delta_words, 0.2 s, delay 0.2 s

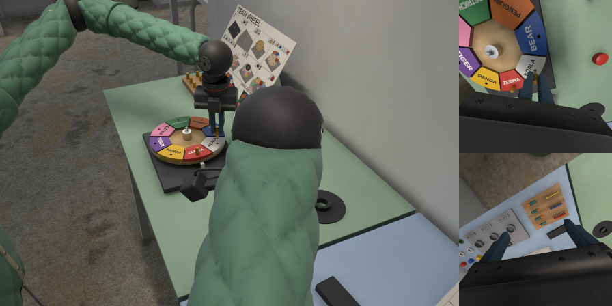R 44 419 315, 0 100 0, -15 0 99, 110. L -39 605 917, 0 100 0, 99 0 -13, 11. Base. Camera 706, 0 60 80, 100 1 0

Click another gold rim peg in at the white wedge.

R right 0 L down 2 tipaway 0 close 11 B500500500
